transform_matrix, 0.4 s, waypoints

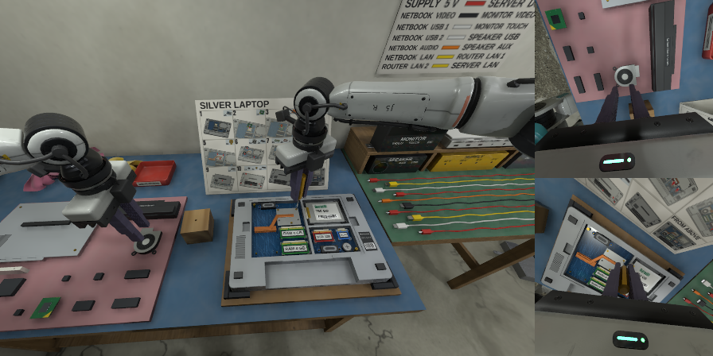R 496 -86 928, 0 0 -100, 47 -88 0, 17. L 394 307 913, 0 0 -100, 100 5 0, 26. Base. Head 0 45. Camera 151 0 1333, 71 0 -71, 0 -100 0
right matrix: 0.881 0.473 -0.003 0.496 0.473 -0.881 -0.003 -0.086 -0.004 0.001 -1.000 0.928; gripper: 0.017
left matrix: -0.054 0.999 0.005 0.394 0.999 0.054 0.001 0.307 0.001 0.005 -1.000 0.913; gripper: 0.026
base: 0.000 0.000 0.000
head: -0.001 0.785

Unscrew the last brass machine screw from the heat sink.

right matrix: 0.766 0.643 -0.002 0.496 0.643 -0.766 -0.003 -0.086 -0.004 0.001 -1.000 0.923; gripper: 0.000
left matrix: -0.054 0.999 0.004 0.395 0.999 0.053 0.001 0.306 0.001 0.004 -1.000 0.913
